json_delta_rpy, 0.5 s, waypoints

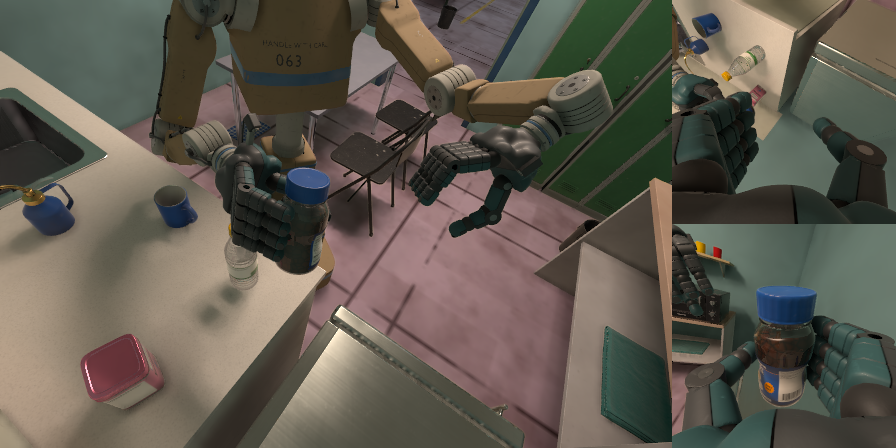R 642 -213 1288, 93 38 6, 35 -90 24, 70, tips 0 -49 180, 43 47 184, 14 47 184, -14 47 184, -43 47 184. L 691 61 1292, 2 -68 -73, 61 59 -53, 87, tips 0 58 180, 43 -55 184, 14 -55 184, -14 -55 184, -43 -55 184. Camera 933 -344 1690, -51 37 -78, 40 90 16

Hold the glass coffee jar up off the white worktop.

{"right": {"position": {"x": 45.7, "y": 105.5, "z": -64.6}, "rotation": {"roll": 0.4, "pitch": 1.9, "yaw": 1.9}, "grip": 0.35, "thumb": {"thumb_x": 0.0, "thumb_y": 30.3, "thumb_z": -6.7}, "index": {"index_x": 0.0, "index_y": -13.9, "index_z": -2.0}, "middle": {"middle_x": 0.0, "middle_y": -14.9, "middle_z": -2.0}, "ring": {"ring_x": 0.0, "ring_y": -13.9, "ring_z": -2.0}, "little": {"little_x": 0.0, "little_y": -13.8, "little_z": -2.0}}, "left": {"position": {"x": 11.7, "y": -65.7, "z": 41.0}, "rotation": {"roll": 24.2, "pitch": -20.7, "yaw": -34.6}, "grip": 0.56, "thumb": {"thumb_x": 0.0, "thumb_y": 1.5, "thumb_z": -0.2}, "index": {"index_x": 0.0, "index_y": -0.1, "index_z": -0.7}, "middle": {"middle_x": 0.0, "middle_y": -0.1, "middle_z": -0.7}, "ring": {"ring_x": 0.0, "ring_y": -0.1, "ring_z": -0.7}, "little": {"little_x": 0.0, "little_y": -0.1, "little_z": -0.7}}}
